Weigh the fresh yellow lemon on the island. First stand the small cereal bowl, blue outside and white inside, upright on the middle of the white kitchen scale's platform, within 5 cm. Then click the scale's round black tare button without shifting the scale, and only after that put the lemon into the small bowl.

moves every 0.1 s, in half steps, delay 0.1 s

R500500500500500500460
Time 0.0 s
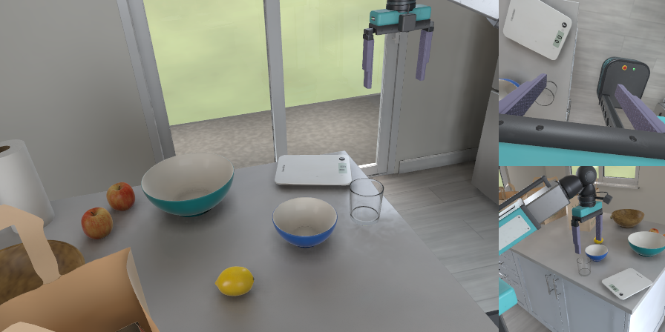C529 R580590493500600500598500517128e601530486

R490508492499496502460
R475520482497488505460
R456534466496480507500
R438548452495474512500
R428556444491468515460
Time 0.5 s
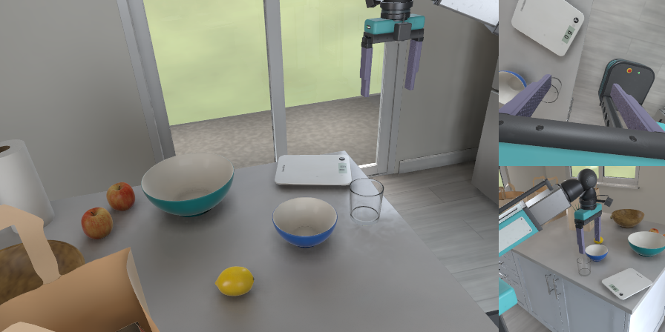C529 R571597486495600497595506530090e597536482

R423558441491466515460
R423558441491466515471
R423560439492466517500
R423560439490466517500
R423558439490466517500
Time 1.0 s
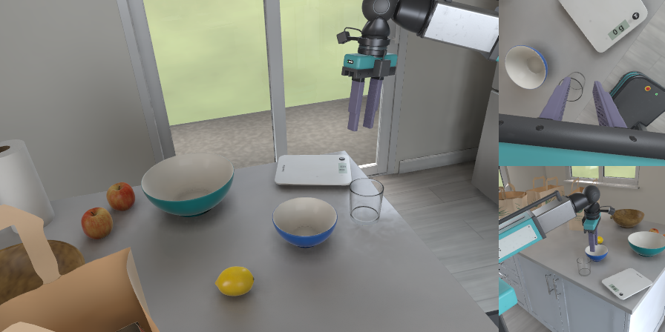C529 R551613470485598486579521557043e585551475

R425558441491466515500
R427560440491468515500
R434560444493476512500
R446556456496488507500
R461548469
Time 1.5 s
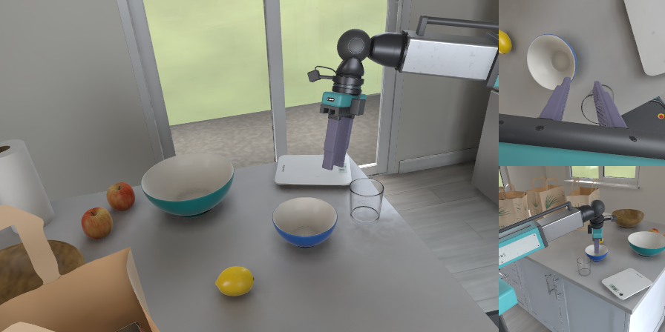C529 R533629455480595475561532572043e572566469

R474540480
R487526489
R497510497
hold
hold
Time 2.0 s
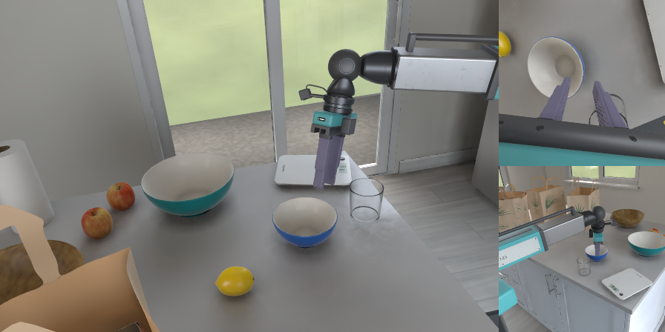C529 R529635452479594475561533572043e569571467

R498504500
R495522495
R489542490
R486558487
R486562485
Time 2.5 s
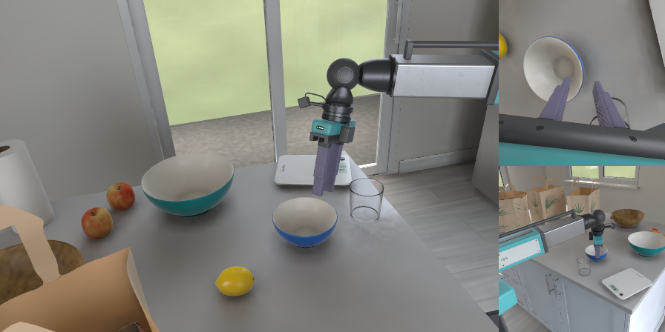C529 R527643450479594475561533572043e567578465

R488552486
R492536492
R497518497
hold
hold
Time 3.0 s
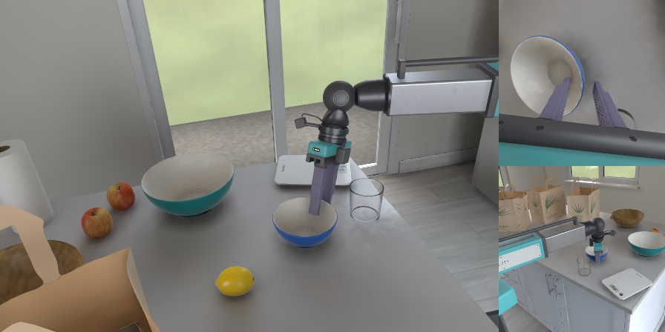C529 R526651448479594475561533572043e565585463

R500500500500500500460
R500500500500500500460
R500500500500500500460
hold
R500498500500500500476
R500498500
R500494500
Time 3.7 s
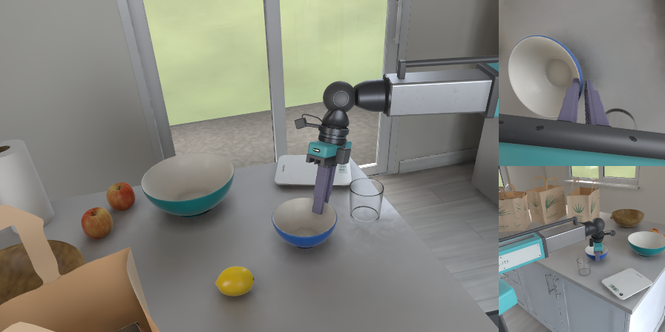C529 R526651448479595475561532573011e565585463

R500478500
R500460502
R502442508
R502432516
R504446524
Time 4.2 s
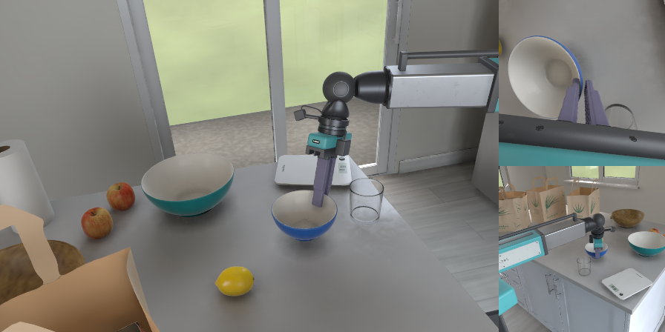C529 R526642449480595475561532573011e565576464

R503470528
R503488520
hold
hold
hold
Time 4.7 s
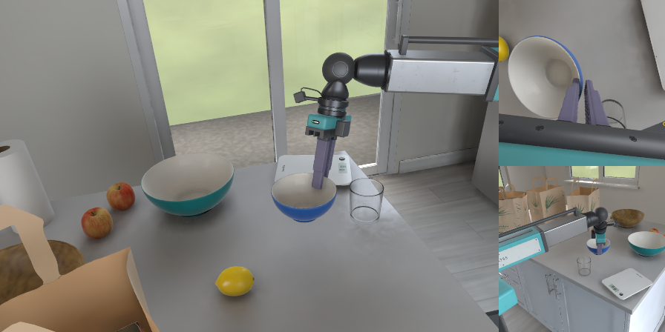C529 R526637453480595475561532573011e565573468

R504498524499504502500
R511498551499508502500
R518498580498512500500
R520498596500514500500
R523498608500516500500
